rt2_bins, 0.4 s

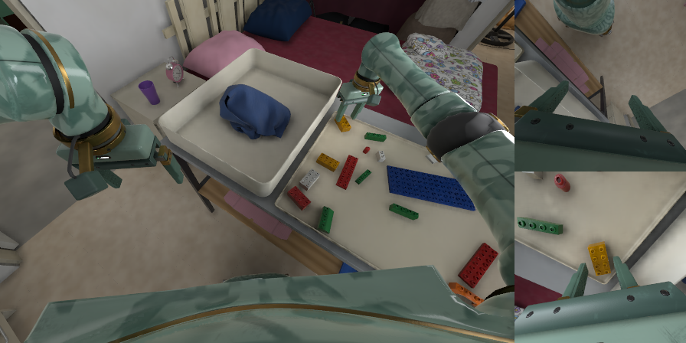R 639 -358 50, 0 0 -100, -12 99 0, 47. L 357 193 195, 0 0 -100, 0 100 0, 110. Base. Camera 170 -6 512, 51 -4 -86, -8 -100 0

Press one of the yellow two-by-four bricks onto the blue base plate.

0 129 128 111 128 128 128 146 128 128 128 128 128 128 0 128 128 128
